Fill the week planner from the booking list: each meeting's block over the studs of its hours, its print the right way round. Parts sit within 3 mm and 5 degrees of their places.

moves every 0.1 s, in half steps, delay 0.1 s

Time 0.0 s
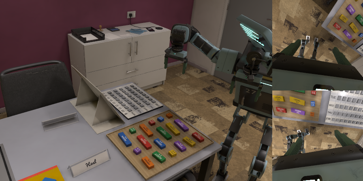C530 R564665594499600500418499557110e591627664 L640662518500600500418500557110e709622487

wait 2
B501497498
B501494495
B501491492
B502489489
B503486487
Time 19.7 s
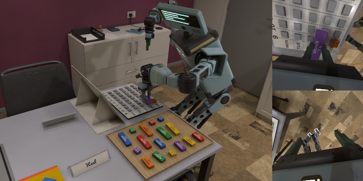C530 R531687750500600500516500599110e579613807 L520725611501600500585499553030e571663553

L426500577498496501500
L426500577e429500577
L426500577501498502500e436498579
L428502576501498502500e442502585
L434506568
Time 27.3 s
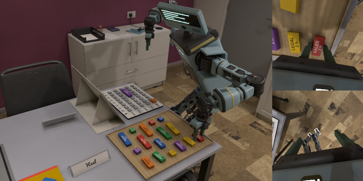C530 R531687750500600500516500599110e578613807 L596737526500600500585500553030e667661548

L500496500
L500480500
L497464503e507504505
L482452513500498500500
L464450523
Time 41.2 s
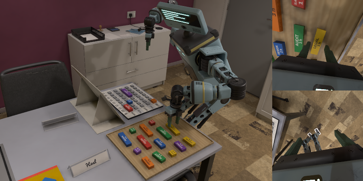C530 R531687750500600500516500599110e578612807 L562730543500600500585500552048e638662537

hold
hold
L497512500500508500500
L499526498500514500500
L499532498
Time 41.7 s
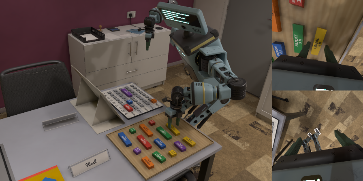C530 R531687750500600500516500599110e578612807 L562732543500600500587500549048e638662536

L500528500
L500516500
hold
hold
L500500500500500500472
hold
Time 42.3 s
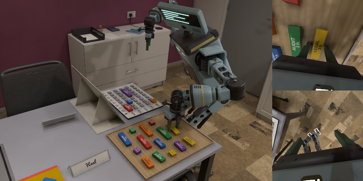C530 R531687750500600500516500599110e578612807 L562736542500600500588500547048e637662536

hold
hold
L500496500
L500480500
L497464503
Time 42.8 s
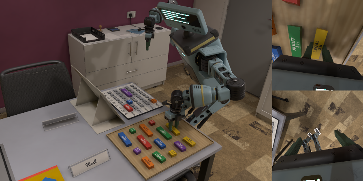C530 R531687750500600500516500599110e578612807 L562736542500600500588500547030e637662536

L485454516
L471452533502498499500
L452466555
L437484571500498500500
L432496577500498500500
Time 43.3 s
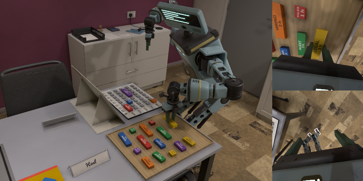C530 R531687750500600500516500599110e578612807 L554725552500600500588500548030e627663535

L431500579500498500500e408500501
L431500579500498500500e403496507
L429498580501496502500e400498516
L430500582e402502521
L431500579500498500500e404502527
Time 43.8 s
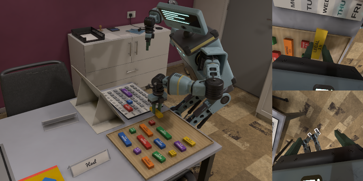C530 R531687750500600500516500599110e579613807 L537725571500600500587500550030e605663537

L432502577500498500500e405500534
L431502579
L431500579500498503500
L432500580500496503500
L431500579
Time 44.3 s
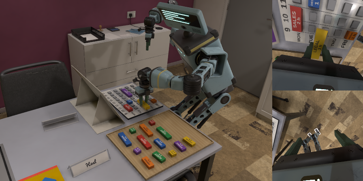C530 R531687750500600500516500599110e579613807 L518725593500600500586500552030e579664547

L431500579500498500500
L432500577500498500500e426496570
L431500579501498502500
L432498577500498503500
L432500577498498501500
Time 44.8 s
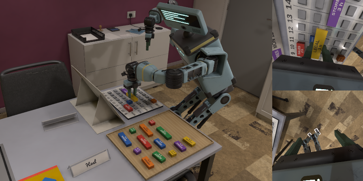C530 R531687750500600500516500599110e579613807 L498725615501600500584499554030e557664566

L431500579500496500500
L432502577
L438506569500498503500e460502598
L448510559500498503500e471502589
L463516543
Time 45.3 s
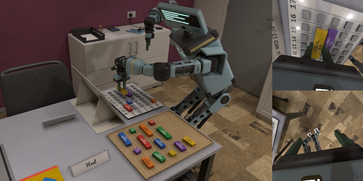C530 R531687750500600500516500599110e578612807 L479725638501600500583499556030e542666598

L478522524
L488514508
hold
hold
hold
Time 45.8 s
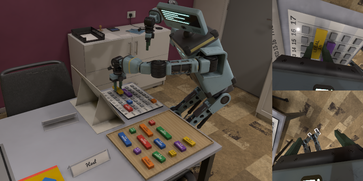C530 R531687750500600500516500599110e579613807 L474729643500600500582500557030e540668603

L500510500500498500500
L502518499
L502520499
L499518498
L500516500
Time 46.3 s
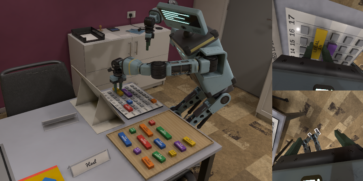C530 R531687750500600500516500599110e579613807 L474733642500600500582500557030e541670604

L500516503
L498518501
hold
hold
L500500500500500500500
hold
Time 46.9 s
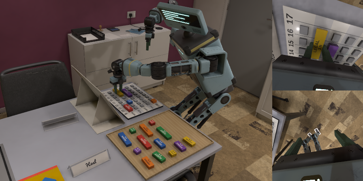C530 R531687750500600500516500599110e579613807 L475734642500600500582500557030e541671604

hold
hold
L498500501500500500510
L498500501500500500507
hold
hold
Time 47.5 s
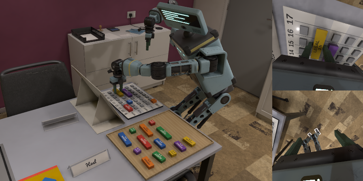C530 R531687750500600500516500599110e579613807 L474734642500600500582500557037e541671604

L500494500
L500478500
L505464493
L520460474
L540466452501500502511
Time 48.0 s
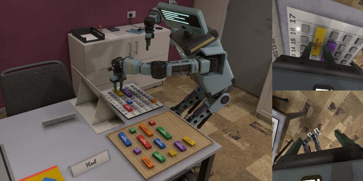C530 R531687750500600500516500599110e579613807 L476729641500600500582500557037e541669602

L557482432
L567492421502498499500e544490393
L571498417e551490397
L571500417e558494405
L573502416e563498411
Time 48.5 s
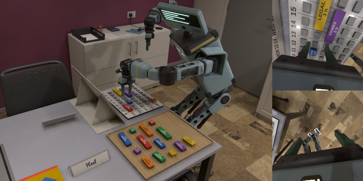C530 R531687750500600500516500599110e579613807 L492725621499600500581500558048e551666575

L573500416e568496417
L571500417499498498500
L571498417
L571502417
L570502416
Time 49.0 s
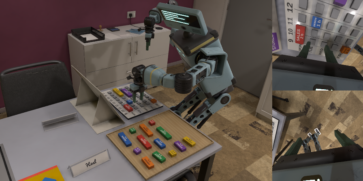C530 R531687750500600500516500599110e579613807 L514725596499600500581501559048e575665549

L571500417e589490450
L571500417
L571500417502498499500
L570500418
L570498418
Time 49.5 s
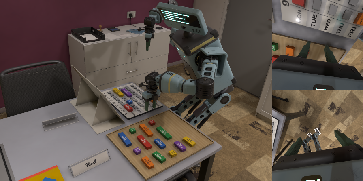C530 R531687750500600500516500599110e579613807 L534725573499600501580500559048e602664538

L570500418
L571500417499498498500
L571500417
L571500417
L571500417
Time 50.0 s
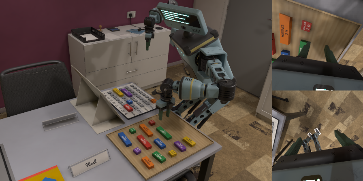C530 R531687750500600500516500599110e579613807 L551725553500600500580500560048e624663535

L571500417
L571500417
L571498417499498498500e567498513
L568500420e556502515
L564504424e547504515
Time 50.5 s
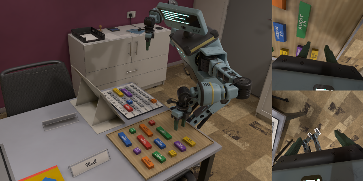C530 R531687750500600500516500599110e579613807 L573725527500600500580500561048e648662539

L556510436e539498514
L543520452e523498509
L526522469
L512512487
hold
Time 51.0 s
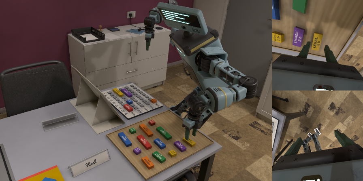C530 R531687750500600500516500599110e579613807 L582729516500600500580500561048e654662541

hold
L494518500500498500500
L489536499
L492538499500498500500
L499528498
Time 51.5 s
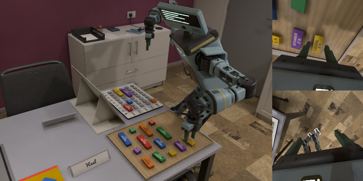C530 R531687750500600500516500599110e579613807 L581735516500600500579500562048e652662540

L501516502
hold
L500500500
L500500500500500500472
L500500500
hold
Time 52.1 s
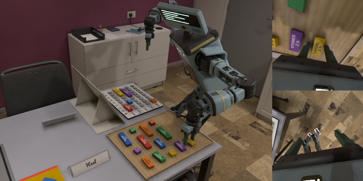C530 R531687750500600500516500599110e579613807 L581737516500600500579500562048e651662540

hold
L500496500
L500480500
L498462501
L490452516
